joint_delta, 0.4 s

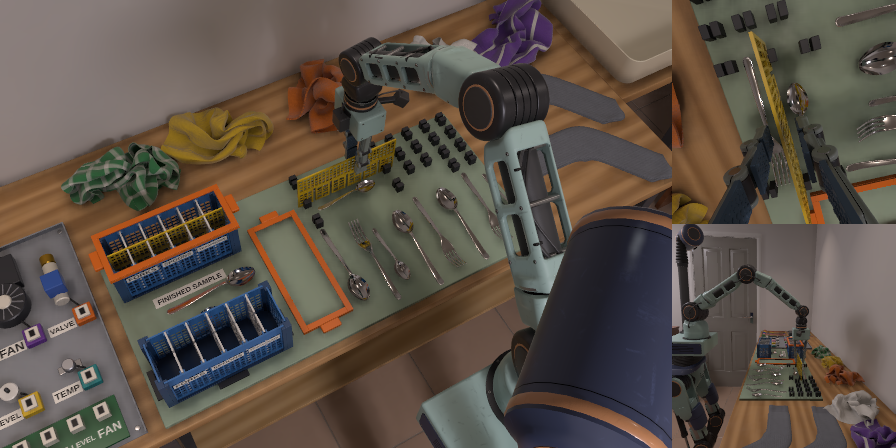R joints 13 50 16 79 -16 53 -82, 620 -26 947, 0 0 -100, -100 1 0, 28. Torso joints 432. Base. Camera -107 456 2134, 44 -27 -86, -49 -87 2

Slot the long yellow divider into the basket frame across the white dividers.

R500500500500500499500473 B500500500
